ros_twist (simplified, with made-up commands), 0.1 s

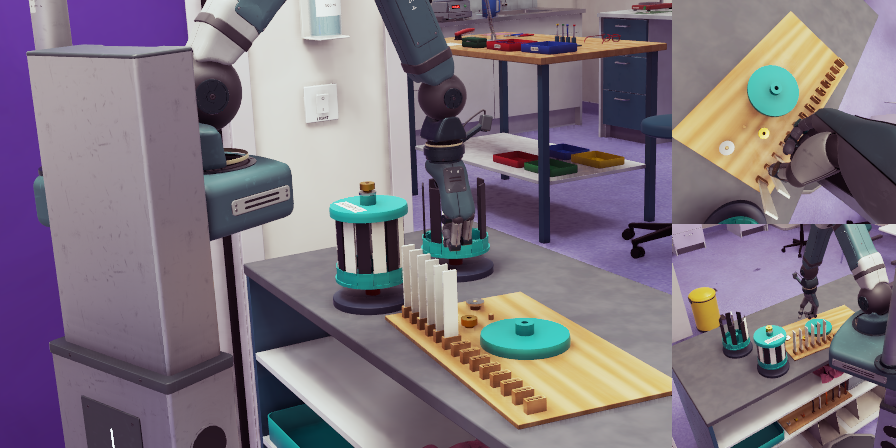R 439 -150 170, 34 49 -80, -45 -66 -60, 5, tips 15 38 124, 21 56 98, 4 60 103. Base. Camera -900 -1119 628, 71 65 -25, 66 -75 -6

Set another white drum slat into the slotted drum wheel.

twist: {linear: {x: -0.195, y: -0.133, z: -0.015}, angular: {x: -0.01, y: -0.02, z: 0.21}}
gripper: {position: 0.005}
thumb: {thumb_x: 0.000, thumb_y: 0.000, thumb_z: 0.000}
index: {index_x: 0.000, index_y: 0.000, index_z: 0.000}
middle: {middle_x: 0.000, middle_y: 0.000, middle_z: 0.000}
cmd_vel: {linear: {x: 0.000, y: 0.000}, angular: {z: 0.00}}
